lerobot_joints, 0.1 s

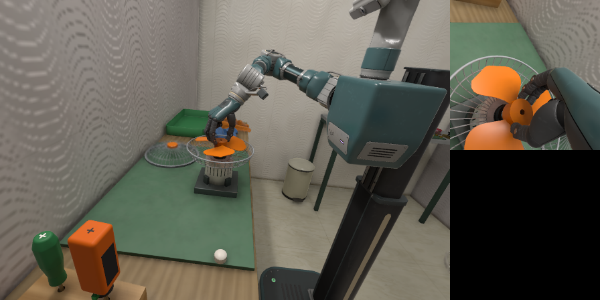R joints 111 50 -107 129 -109 59 -125, 453 -52 195, -2 -3 -100, 85 52 -4, 35, tips 15 21 124, 24 71 125, 6 71 125, -10 43 56, -22 42 51. Torso joints 684. Base. Camera 420 621 464, 2 -91 -42, -99 -6 8
{"j1.pos": 111.1, "j2.pos": 49.8, "j3.pos": -107.3, "j4.pos": 129.2, "j5.pos": -109.5, "j6.pos": 58.9, "j7.pos": -124.5, "grip.pos": 37, "thumb_x.pos": 15.1, "thumb_y.pos": 20.7, "thumb_z.pos": 124.2, "index_x.pos": 23.5, "index_y.pos": 71.5, "index_z.pos": 125.2, "middle_x.pos": 5.9, "middle_y.pos": 70.9, "middle_z.pos": 124.9, "ring_x.pos": -10.1, "ring_y.pos": 43.4, "ring_z.pos": 55.8, "little_x.pos": -21.9, "little_y.pos": 42.0, "little_z.pos": 50.9, "t1.pos": 683.6, "forward.pos": 0.0, "left.pos": 0.0, "turn_left.pos": 0.0}

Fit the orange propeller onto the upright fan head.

{"j1.pos": 109.4, "j2.pos": 49.7, "j3.pos": -108.0, "j4.pos": 129.3, "j5.pos": -112.0, "j6.pos": 58.3, "j7.pos": -123.6, "grip.pos": 21, "thumb_x.pos": 15.9, "thumb_y.pos": 38.7, "thumb_z.pos": 120.2, "index_x.pos": 22.5, "index_y.pos": 62.6, "index_z.pos": 123.3, "middle_x.pos": 6.0, "middle_y.pos": 63.2, "middle_z.pos": 122.2, "ring_x.pos": -10.3, "ring_y.pos": 43.7, "ring_z.pos": 55.6, "little_x.pos": -21.4, "little_y.pos": 41.7, "little_z.pos": 51.4, "t1.pos": 683.6, "forward.pos": 0.0, "left.pos": 0.0, "turn_left.pos": 0.0}
